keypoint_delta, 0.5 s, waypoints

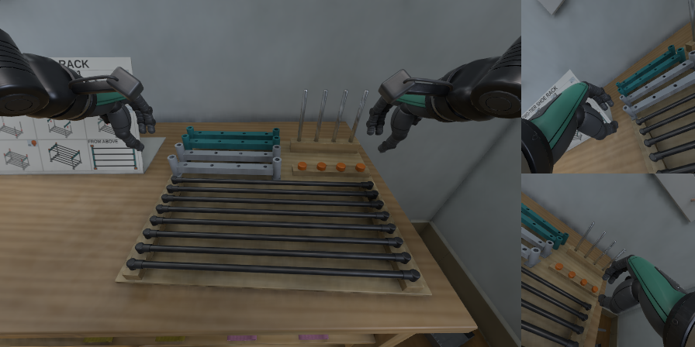R 231 224 364, 0 97 26, 0 -26 97, 30, tips 15 24 124, 24 69 125, 7 69 125, -10 40 66, -22 39 60. L -230 221 365, 0 97 26, 0 26 -97, 30, tips 15 -24 124, 24 -69 125, 6 -70 126, -10 -40 66, -22 -39 59. Base. Head 0 27. Camera 403, 0 66 75, 100 0 0

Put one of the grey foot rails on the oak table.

R498500500500500495500498504t500500500i500500500m500500500l500500500 L498500500500502495500500504t500500500i500500500m500500500r500500500l500500500 B507471500
